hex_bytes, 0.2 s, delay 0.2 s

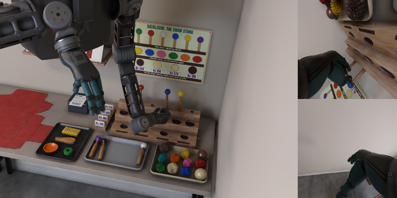R -132 503 791, 0 100 0, 68 0 -73, 96, tips 15 -12 123, 21 106 124, 4 106 125, -13 107 122. L 129 999 1494, 5 0 100, -97 -25 5, 12, tips 16 -35 123, 23 -62 124, 6 -61 124, -10 -40 65. Base. Camera 1170, 4 53 85, 100 -7 0

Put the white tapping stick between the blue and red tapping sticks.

80080080080080080000080080080080080080080080080080080080088C85F7608699BE7B6CFE800800800800800800800800800800800800800800800
